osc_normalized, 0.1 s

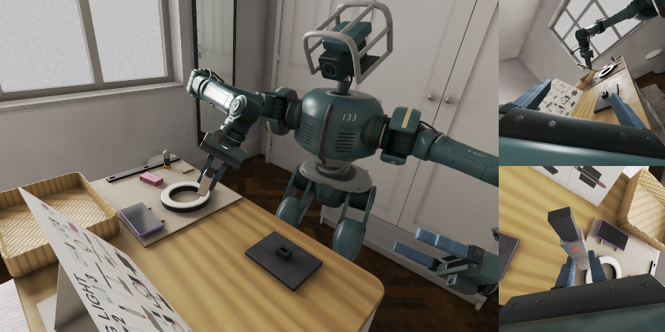R 527 -176 957, 43 -25 -87, 33 -85 41, 25. L 483 300 965, 9 -98 16, -59 -18 -79, 110. Base. Camera 1015 248 1334, -76 -46 -45, -54 84 4

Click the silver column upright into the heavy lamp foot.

[-0.021, 0.150, 0.014, 0.079, -0.085, -0.066, 0.77, 0.000, 0.000, 0.000, 0.000, 0.000, 0.000, -1.00, 0.000, 0.000, 0.000]
